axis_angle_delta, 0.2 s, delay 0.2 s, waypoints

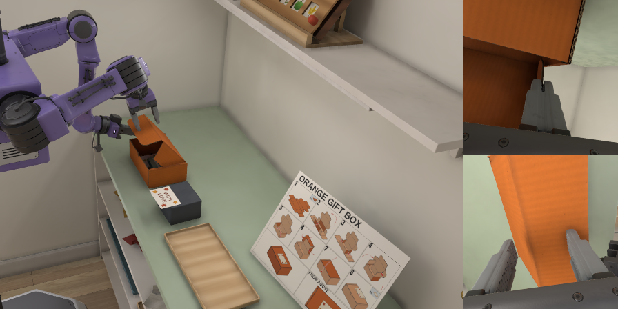R 527 91 999, 24 -1 -97, -97 7 -24, 64. L 516 177 921, 92 -1 -38, -1 100 -5, 2. Base. Camera -108 -1369 1874, 49 70 -53, 85 -52 9

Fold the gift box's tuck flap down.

right position: 0.1 0.0 0.0; rotation: 0.43 -0.78 -0.44 0.4; gripper: 6.4
left position: 0.0 0.0 0.1; rotation: -0.47 -0.56 0.68 0.5; gripper: 1.6
base: 0.0 0.0 0.0
